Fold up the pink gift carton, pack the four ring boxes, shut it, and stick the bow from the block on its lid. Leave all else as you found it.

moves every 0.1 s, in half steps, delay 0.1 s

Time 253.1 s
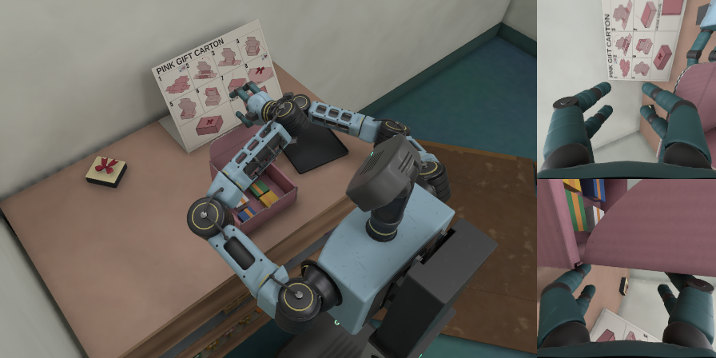C552 R489791501427520435485402487092t519446631i519554631m481554631r481446631e597774499 L486736497443544570527590466039t518528631i519472631m481472631r481528631e472741404

hold
hold
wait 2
R500498496502500501500 L499514495500498500500
L497526493500496500500
R501498494503498502500 L497526493
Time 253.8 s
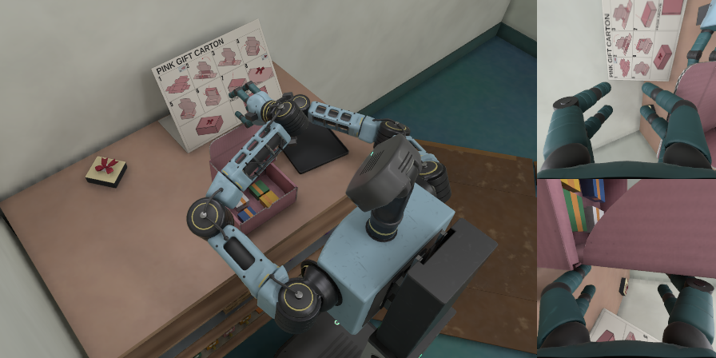C552 R489791500427520435485402486092t519446631i519554631m481554631r481446631e597774499 L485736497443544570528590466039t518528631i519472631m481472631r481528631e471742404

R503498495504498500500 L501516491
R503496495504498500500 L512506479502500501500
R503496495504498500500 L526506464505500503500
R501496494503498502500 L535508453509500508500t500502500e488504488
R501498494503498502500 L540512449514500511500t500503500
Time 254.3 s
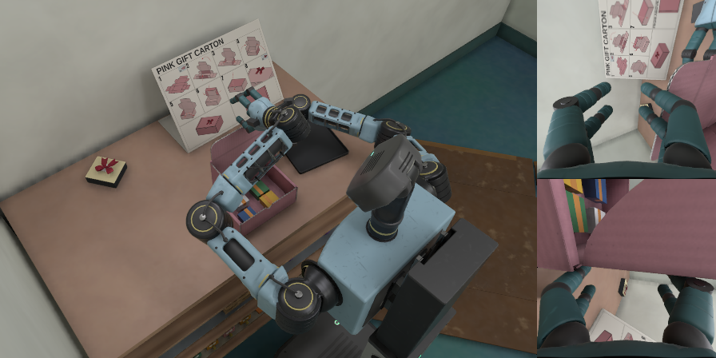C552 R490790500427521435486402484092t519446631i519554631m481554631r481446631e597774499 L487739494442543569528590467038t518526631i519472631m481472631r481526631e470744403

R501498494503498502500 L541516448517500515500r500504501
R502498497504498500500 L543524449520500517500t500505500r500505501
R502498497504498500500 L543534449520500517500t500506501r500506501
R502498497504498500500 L542546450520500517500t500507501r500507501
R500498496504498500500 L536562456t500509501r500509501
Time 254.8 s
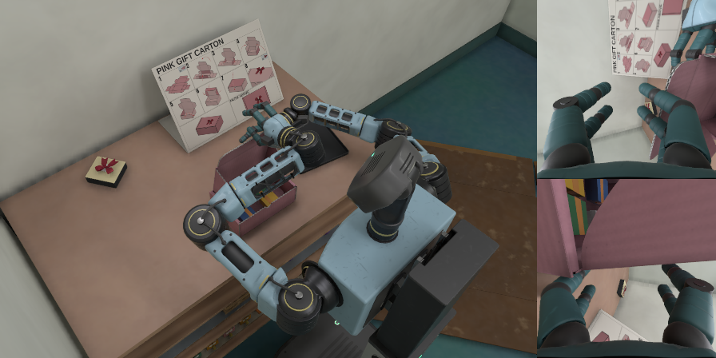C552 R490790499428522434487403481092t519446631i519554631m481554631r481446631e597774499 L495741484438529573519596478035t518523630i519472631m481472631r481523630e469745401

R500498496503498502500 L529580464t500510502r500510501e499534497
R502498497503498502500e501502498 L520588475495500497500t501510501r500510501e501536498
R503498495503498502500 L516584481486500489500e503534499
R504498493 L509562489486500489500
Lt500497500i500504499m500505499r500496499
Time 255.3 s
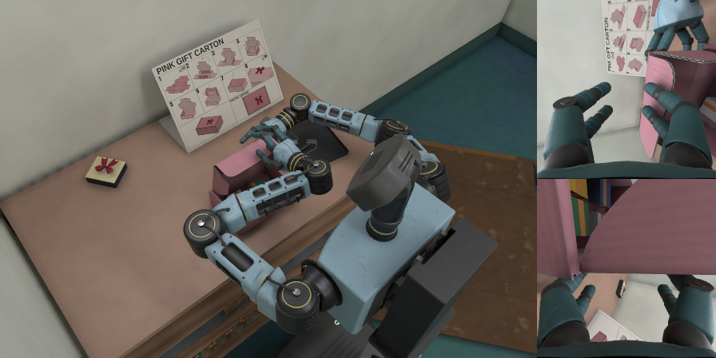C552 R490790499429523434489403478092t518446631i519554631m481554631r481446631e598774499 L501755477438526574517597480043t519532631i519472631m481472631r481532631e468752401

L502516497t500491498i500512497m500512497r500486497
Rt500501500 Lt499486497i500520494m500520494r500478494
Lt500488497i500517495m500516495r500481495
Lt500506502i500491502m500491502r500507502
Lt500512503
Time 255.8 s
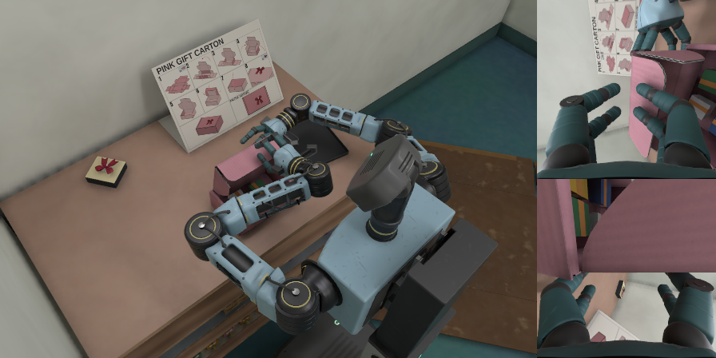C552 R491790498429524434489403477092t518446631i519554631m481554631r481446631e598774499 L501760477439531573520595476014t519518628i519487627m481487627r481514627e468754401

Lt500516504
Lt500512502
hold
Lt500508501
Rt501500501
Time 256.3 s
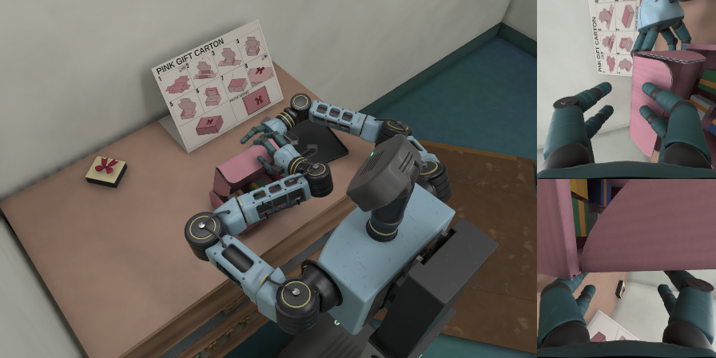C552 R491790498429524434489403477092t518446631i519554631m481554631r481446631e598774499 L501760476439531573520595476039t519528631i519473631m481473631r481527631e468754401

hold
hold
R506496494515496509500 L511514486491502495500
R512494488531492519500t500501500 L521528473484504488500t500505500
R513494482541486525500 L528542465480504483500
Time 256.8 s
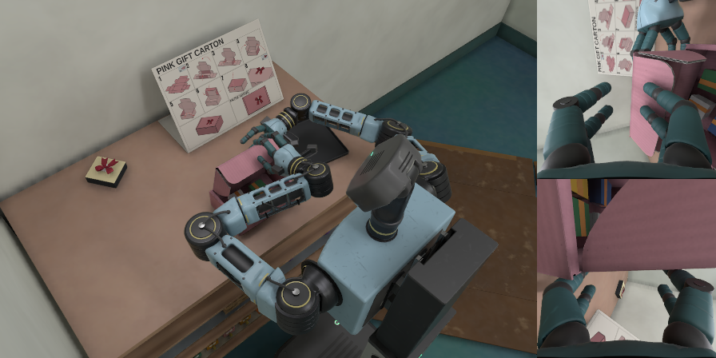C552 R491790498429524434490404476092t519446632i519554631m481554631r481446631e598774499 L502760476439532573520595476041t519529632i519472631m481473631r481528631e468754401

R512496479543480526500t500500499 L529548464478502482500t500505500
R511498478539476524500 L525556466480500483500t500504500
R509502477538476523500 L520560470482500487500
R506504478534476521500 L517562475486500489500
R506506478531478519500 L514562480489500491500e501526494
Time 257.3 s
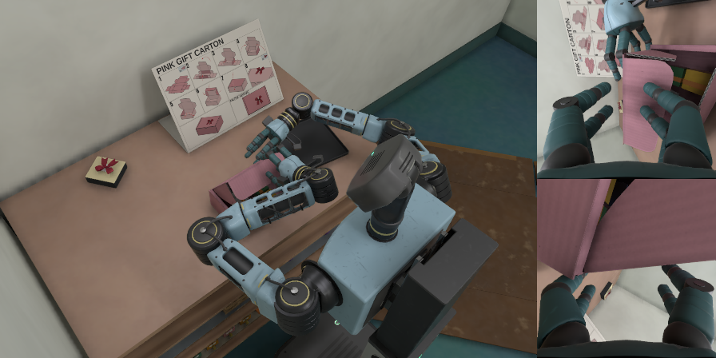C552 R493789495433530433511414450092t519446631i519554631m481554631r481446631e600774499 L507770470445548569530588463041t519530631i519472631m481473631r481528631e470760401

R505508480526482518500e497498501 L508560486t500503501
R504510481522486518500t499500500 L504558493t500501501
R504514481519488519500 L499554497
R503516483517490518500 L498552499t500498500
R505518484515490518500 L498550499500500500500t500497500r500503501
